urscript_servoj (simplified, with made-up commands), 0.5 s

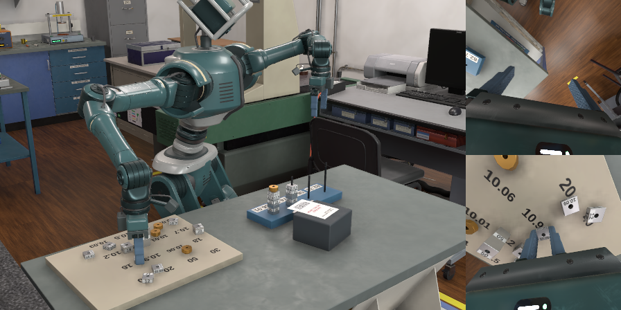R joints 74 109 -99 79 -80 68 -68, 190 -698 32, -1 0 -100, 57 -82 0, 23. L joints 109 48 -95 118 -74 92 -110, 381 169 209, 0 0 -100, 0 100 0, 110. Torso joints 405. Base. Camera 879 -1665 678, -39 86 -32, 91 41 -1
right: servoj([1.2853, 1.9051, -1.7225, 1.3706, -1.3918, 1.1842, -1.1845])
right: rq_move(201)
left: servoj([1.9091, 0.8304, -1.6645, 2.0638, -1.2968, 1.6021, -1.9131])
left: rq_move(0)
set_torso([0.405])
set_base([0.000, 0.000, 0.0000])

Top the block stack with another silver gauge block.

right: servoj([1.2958, 1.9596, -1.5702, 1.5062, -1.4556, 1.3306, -1.0755])
right: rq_move(210)
left: servoj([1.9098, 0.8306, -1.6639, 2.0630, -1.2957, 1.6030, -1.9138])
set_base([0.000, 0.000, -0.0001])
